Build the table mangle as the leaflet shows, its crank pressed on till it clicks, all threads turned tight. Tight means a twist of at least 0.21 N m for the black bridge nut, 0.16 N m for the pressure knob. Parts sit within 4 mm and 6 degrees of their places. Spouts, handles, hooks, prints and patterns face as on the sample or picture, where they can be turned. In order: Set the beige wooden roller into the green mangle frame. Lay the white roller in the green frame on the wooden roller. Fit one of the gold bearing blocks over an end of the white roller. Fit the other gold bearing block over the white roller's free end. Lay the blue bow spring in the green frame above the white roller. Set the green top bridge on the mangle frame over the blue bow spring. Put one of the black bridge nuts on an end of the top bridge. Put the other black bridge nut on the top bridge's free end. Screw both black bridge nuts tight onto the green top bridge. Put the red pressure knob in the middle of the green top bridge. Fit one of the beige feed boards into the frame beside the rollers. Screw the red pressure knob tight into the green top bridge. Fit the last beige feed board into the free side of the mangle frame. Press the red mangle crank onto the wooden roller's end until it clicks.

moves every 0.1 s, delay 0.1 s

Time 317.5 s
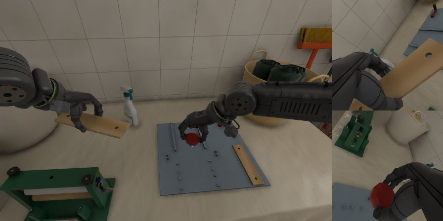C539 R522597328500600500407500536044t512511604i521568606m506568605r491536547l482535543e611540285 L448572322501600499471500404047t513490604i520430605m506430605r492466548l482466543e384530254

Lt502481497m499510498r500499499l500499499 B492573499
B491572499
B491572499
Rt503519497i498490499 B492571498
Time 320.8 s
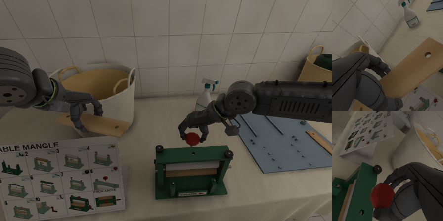C539 R523597329500600500405500531044t512511605i520568606m504568605r491536547l482535543e608541285 L448572322501600499471500404047t513490604i520430605m505430605r492464547l482465543e380530254

R502501499499476500500
R502501499499475500500
R502500499499475501500
R502500499500475501500e490507511
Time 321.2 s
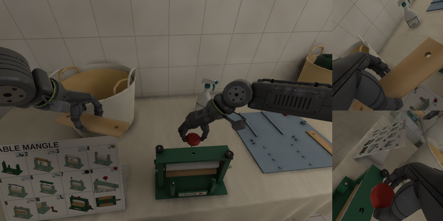C539 R523598329501600499400501505044t512511605i520568606m504568605r491536547l482535543e606545287 L448572322501600499471500404047t513490604i520430605m505430605r492464547l482465543e380530254

R502500499500475501500
R503501499500475500500
R502501499500475500500
R502501500500475500500
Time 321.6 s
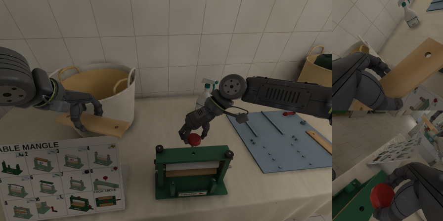C539 R524598329500600499403500476044t512511605i520568606m504568605r491536547l482535543e603547291 L448572322501600499471500404047t513490604i520430605m505430605r492464547l482465543e381530254

R502501500500475500500
R503501499499475500500e482501514
R503500499499475500500
R502500499499475499500e480493513
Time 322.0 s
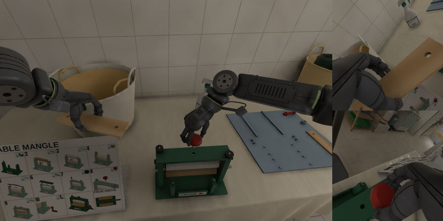C539 R525599329500600499414499450044t512511605i520568606m504568605r491536547l482535543e599549295 L448572322501600499471500404047t513490604i520430605m505430605r492464547l482465543e381530254

R502501499500477500500e480489512
R502504499500479500500e480483510
R502511499500485500500e483487508
R501517499500490500500e487496507
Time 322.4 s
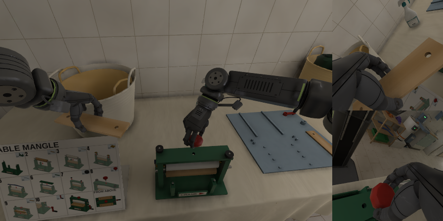C539 R526600329500600498430499428044t512511605i520568606m504568605r491536547l482535543e593546299 L448572322501600499471500404047t513490604i520430605m505430605r492464547l482465543e381530254

R501515499e492501505
hold
hold
hold
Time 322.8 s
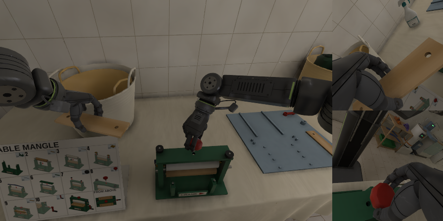C539 R526605329501600498437499422044t512511605i520568606m504568605r491536547l482535543e590545300 L448572322501600499471500404047t513490604i520430605m505430605r492464547l482465543e381530254

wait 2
R500501499
R501503499
R501504499501500499500
R501504499
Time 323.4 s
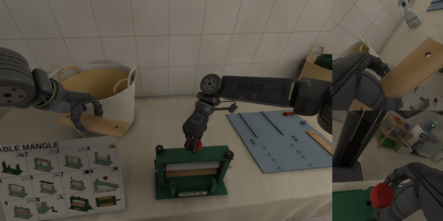C539 R526605329501600498437499422044t512511605i520568606m504568605r491536547l482535543e590545300 L448572322501600499471500404047t513490604i520430605m505430605r492464547l482465543e381530254

R500504499
R500504499
R500504499
R501504499
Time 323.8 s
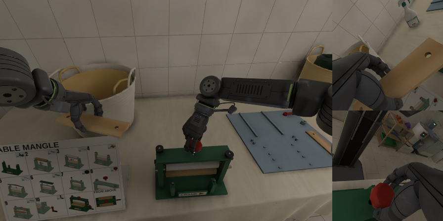C539 R526607329502600499437500422044t512511605i520568606m504568605r491536547l482535543e590546300 L448572322501600499471500404047t513490604i520430605m505430605r492464547l482465543e381530254

R501503499
R501503499
R500504499
R500505498
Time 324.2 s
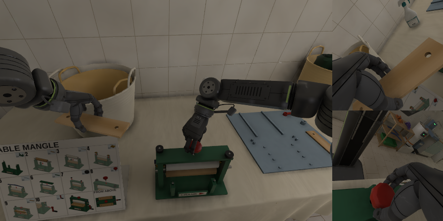C539 R526608329502600499437500422044t512511605i520568606m504568605r491536547l482535543e590546301 L448572322501600499471500404047t513490604i520430605m505430605r492464547l482465543e381530254

R500506499
R501499499
hold
hold
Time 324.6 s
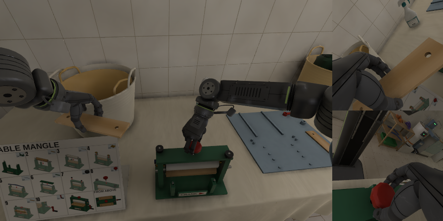C539 R526609329502600499437500422044t512511604i520568606m504567605r491536547l482535543e590547301 L448572322501600499471500404047t513490604i520430605m505430605r492464547l482465543e381531254

R500499499
hold
hold
R500498499t502519497m501492499
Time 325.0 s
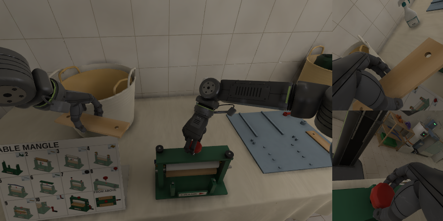C539 R526609329502600499437500422044t512511604i520568606m504568605r491536547l482535543e590547301 L448572322501600499471500404047t513490604i520430605m505430605r492464547l482465543e381530254

R500497499
R500496498
R500498498
R500500498
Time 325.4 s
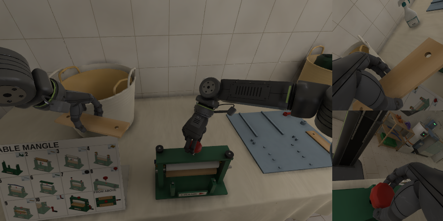C539 R526608329502600499437500422044t512511604i520568606m505568605r491536547l482535543e590547301 L448572322501600499471500404047t513490604i520430605m505430605r492464547l482465543e381530254

R500502499
R500504499
R500505499
R500506499
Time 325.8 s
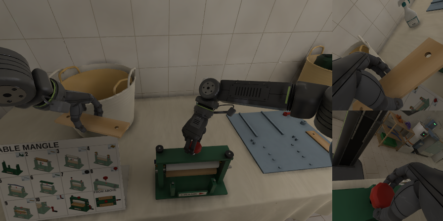C539 R526609329502600499437500422044t512511604i520568606m505568605r491536547l482535543e590547301 L448572322501600499471500404047t513490604i520430605m505430605r492464547l482465543e381530254

R500506499
R501506499
R501507498
hold
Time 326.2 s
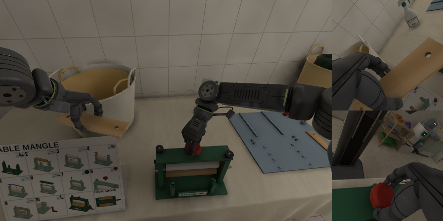C539 R526611329502600499437500422044t512511604i520568606m505568605r491536547l482535543e590548301 L448572322501600499471500404047t513490604i520430605m505430605r492464547l482465543e381530254

R500503499
R500499499
hold
hold
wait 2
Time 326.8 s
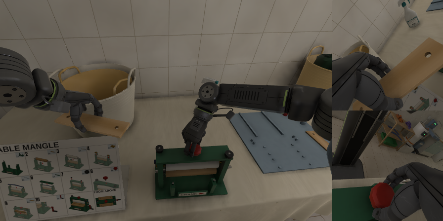C539 R526612329501600499437500422044t513511605i520568606m506568605r491536547l482535543e590549301 L448572322501600499471500404047t513490604i520430605m505430605r492464547l482465543e380530254

hold
hold
hold
hold
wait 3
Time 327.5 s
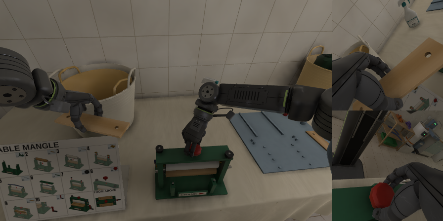C539 R526612329501600499437500422044t513511605i520568606m506568605r491536547l482535543e590549301 L448572322501600499471500404047t513490604i520430605m505430605r492464547l482465543e380530254

hold
hold
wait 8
Rt502519496m499492498
hold
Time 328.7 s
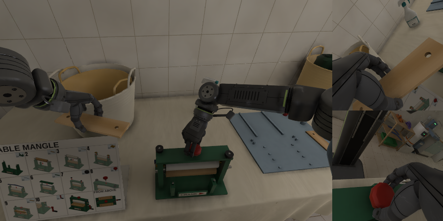C539 R526612329501600499437500422044t513511605i520568606m506568605r491536547l482535543e590549301 L448572322501600499471500404047t513490604i520430605m505430605r492464547l482465543e380530254

hold
hold
hold
R500499499500522500500
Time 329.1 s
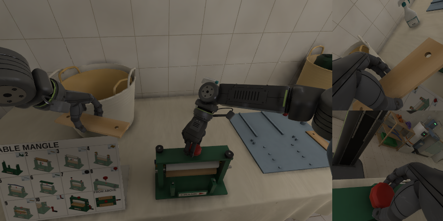C539 R526612329501600499437500422044t513511604i520568606m505567605r491536547l482535543e590549301 L448572322501600499471500404047t513490604i520430605m505430605r492464547l482465543e380530254

R501499499501544500500t501518498i499491499e529495481
R501499499501562499500
R502499498501568499500t500517498m500493499e537483469
R502500498501569500500t500517497m500493499
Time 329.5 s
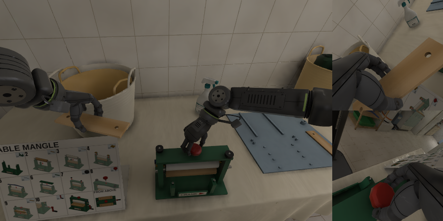C539 R526612329503600499408502460044t513511605i520568606m505567605r491536547l482535543e597547296 L448572322501600499471500404047t513490604i520430605m505430605r492464547l482465543e380530254

R502500498502569500500e520471474
R501499498502563501500
R501499497501555501500e500471489
R500500496500551501500e503494495
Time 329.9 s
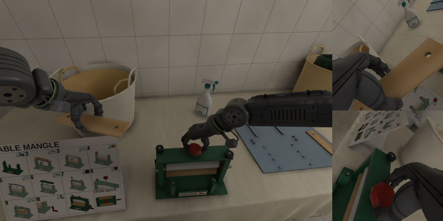C539 R527612329502600499409503541044t512512605i520568606m505568605r491536547l482535543e605536287 L448572322501600499471500404047t513490604i520430605m505430605r492464547l482465543e381530254

R500500496500555500500e504514501
R501500497501563499500t503515498e497519510
R501499498503569499500
R500499498503571499500e467504531
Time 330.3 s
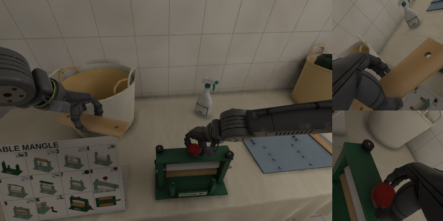C539 R526612328502600497445504583044t511513604i520570605m505570605r491536547l482535543e606538286 L448572322501600499471500404047t513490604i520430605m505430605r492464547l482465543e381530253

R499499497503571499500e447486537
R498499497502570499500e427467536
R499500497501570498500e415452528
R499499497501570497500e408449518
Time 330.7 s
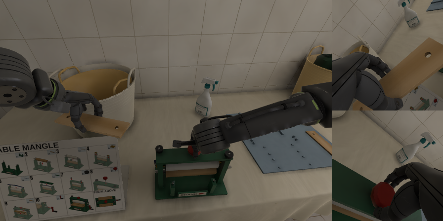C539 R526612328499600498521502598044t512513605i520570605m505570605r491536547l482535543e592536296 L448572322501600499471500404047t513490604i520430605m505430605r492464547l482465543e380530253

R499499497501570496500e406453507
R499499498501571496500e412464500
R499499498501571497500e425478497
R499499498501566498500e443491498
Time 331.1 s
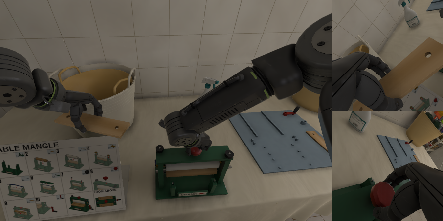C539 R526612328501600498585500553044t513513605i520570605m505569605r491536547l482535543e564520301 L448572322501600499471500404047t513490604i520430605m505430605r492464547l482465543e381530254

R499499498501546499500
R499499498
hold
hold
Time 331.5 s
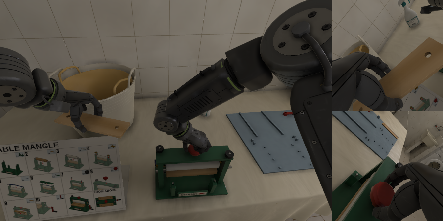C539 R526612328501600499600499506044t514513605i520570606m505569606r491536547l482535543e550518300 L448572322501600499471500404047t513490604i520430605m505430605r492464547l482465543e381530253

hold
R500499498499500500500
hold
hold
hold
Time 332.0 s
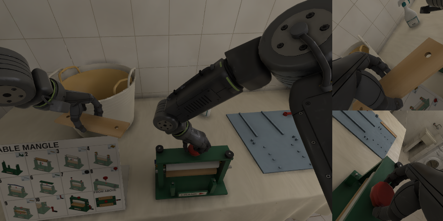C539 R525612328501600499600499505044t514513605i520570606m505569606r491536547l482535543e549518300 L448572322501600499471500404047t513490604i520430605m505430605r492464547l482465543e381530254

Rt499514498m500491498 Lt500481497m500510498
hold
Rt499511498i499491499m500492498
Rt500504500i500497500m500497500
R500499498500498500500t501500500i500501500m500501500
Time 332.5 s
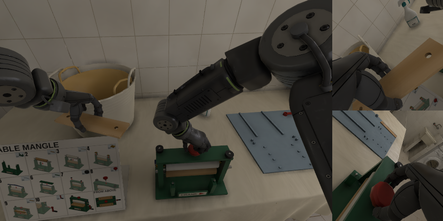C539 R526612328501600499600499505044t513513605i520570606m505569605r491536547l482535543e549518300 L448572322501600499471500404047t512489604i520430605m505430605r492464547l482465543e381530253

Rt500499500i500501500m500501500
R501500500501496501500t500498500i500502500m500502500
R502500501501480501500t500497500i500502500m500502500e503492496
R502500501501459501500t500494500i500505500m500505500r500500501l500500501
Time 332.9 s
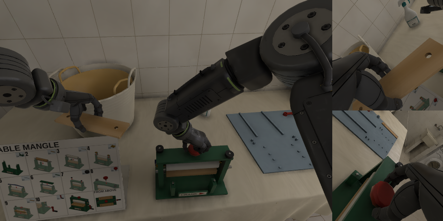C539 R526612328500600499600500508049t514511605i520572606m505572606r491536547l482535543e550518300 L448572322501600499471500404047t512489604i520430605m505430605r492464547l482465543e381530254

R502499499500442501500t499494500i500504500m500503500l500499503e527491494
R501499498500434500500i499501500r500498505l500499502e545500497
R501499498500431501500i499498500m500499500r500499503l501498504
R501500498500431501500r501498504l500500503e568515496
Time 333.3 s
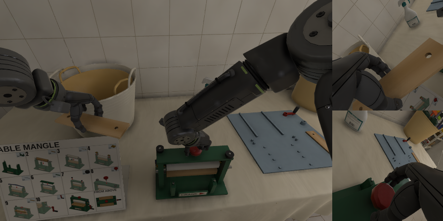C539 R526612329500600499576500565058t513505605i520576606m505575606r491535550l481534545e557515298 L448572322501600499471500404047t512489604i520430605m505430605r492464547l482465543e381530254

R500500498500431501500r501499503e583531494
R500500498501431501500l500500501e595548488
R501499499501431501500r500500503l501499502e594557479
R502499499502431501500e584559471
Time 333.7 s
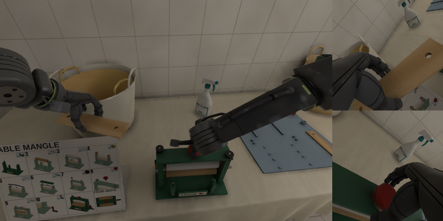C539 R525613328500600498506502600057t513504605i520574606m505574606r492533554l482534548e581522296 L448572322501600499471500404047t512489604i520430605m505430605r492464547l482465543e381530254

R503499499501432501500e568553469
R504500500501433501500e548541473
R503499501501437502500e525521483
R501499502502442502500e515519491 Lt502481497
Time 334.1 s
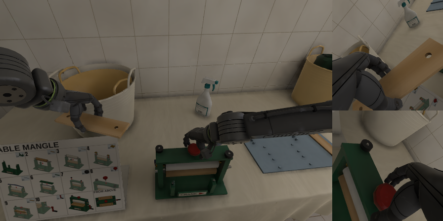C539 R525613328502600498434503575057t513504605i520574606m505574606r492533556l482533550e604539288 L448572322501600499471500404047t512489604i520430605m505430605r492464547l482465543e380531254

R500498503501445503500e506525500
R499498502500442503500
R500498501500438502500
R499498499500433503500
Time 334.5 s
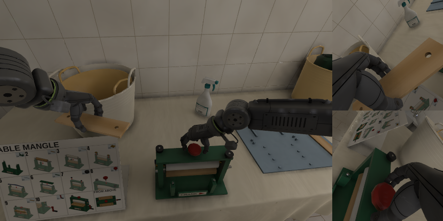C539 R526613329502600499402502520057t513504605i520574606m505574606r492533556l482533550e608546286 L448572322501600499471500404047t513490604i520430605m505430605r492464547l482465543e381530254

R499498498500431503500e468516530
R498498498500430502500
R498498498500435502500e456497532
R499498498500454501500
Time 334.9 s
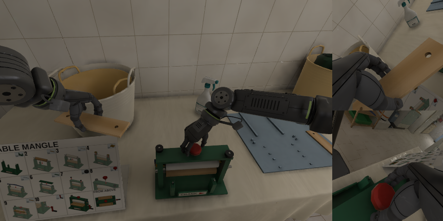C539 R526612328500600500416500446057t513504605i520574606m505574606r492533556l482533550e600552295 L448571322501600499471500404047t513490604i520430605m505430605r492464547l482465543e380530254

hold
hold
R501500499
hold
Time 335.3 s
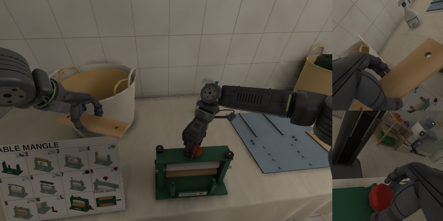C539 R526612328499600500436499423057t513504605i520574606m505574606r492533556l482533550e592552300 L448572322501600499471500404047t513490604i520430605m505430605r492464547l482465543e381530254

Ri500501500
Rt500504500i500496500m500495500
R500499499500501500500
Rm500495500
R501499499500502500500t500504500i500496500m500495500
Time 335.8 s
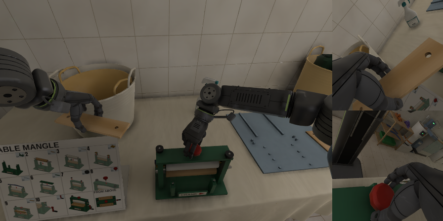C539 R526613328500600500436500423051t513507605i520571606m505570606r492533556l482533550e592552300 L448572322501600499471500404047t513490604i520430605m505430605r492464547l482465543e381530254

Rt500499500i500496500m500494500
R501500499500502500500i500496500m500494500
R500500499500515500500i500495500m500499500e509497494
R501500499500536500500i500500499m500498499
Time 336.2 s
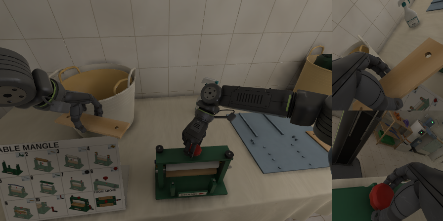C539 R526612328500600500434499424047t513507605i520568606m505566606r492533556l482533550e592552300 L448572322501600499471500404047t513490604i520430605m505430605r492464547l482465543e381530254

R501500499500555500500t500507499i500498499m500495498r500500499e533489475
R502499499500565500500t501513499i499495499m500492498r500500497l500500498
R501499499500567500500t501516499i499493500m500491498
R501499499500566501500t501514499m500490498r500500497e521472475
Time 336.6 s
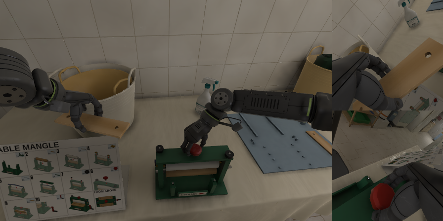C539 R526613328501600500406501465045t512509604i520567605m505566605r492533555l482533549e601549293 L448572322501600499471500404047t513490604i520430605m505430605r492464547l482465543e381530254

R501499499501563501500t501513499i500492499r500500498l501500498
R501499497500557502500r500500498e502469488
R500499496500552502500r500500498l501500498e505492492
R500499496500554501500r500500498l500500498e507518498
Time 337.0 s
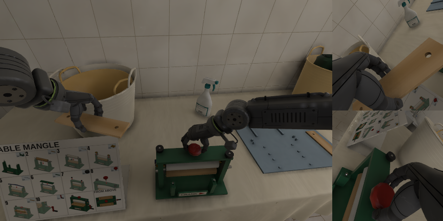C539 R526613329502600500407502536044t512510605i520567605m505566606r492533552l483533547e606539287 L448572322501600499471500404047t513490604i520430605m505430605r492464547l482465543e381530254

R500499498501560501500e502523506
R501498499502567501500t506512499m500488497r499501498l500500498
R500498499503570501500e472506528
R499498498502570501500e454487535
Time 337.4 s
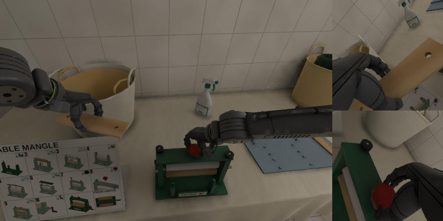C539 R526613328501600498447503585044t511510605i520567605m506567606r492533549l482533544e606543287 L448572322501600499471500404047t513490604i520430605m505430605r492464547l482465543e381530253

R498499498502570500500e434466538
R499499498501569499500m499488497r500501499l500501500e422454533
R499498498501570498500e414448524
R499498498501570498500e413452514
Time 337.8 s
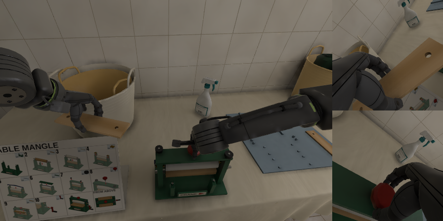C539 R525613328499600498523502597044t513510605i520567605m505567605r491534548l482533544e589536298 L448572322501600499471500404047t513490604i520430605m505430605r492464547l482465543e380530253

R499498498501570498500e419461506
R499498498501570498500e428473501
R499498498501570499500t501512499m500489498r500501499l500501499e439483499
R498498498501556499500e455491499
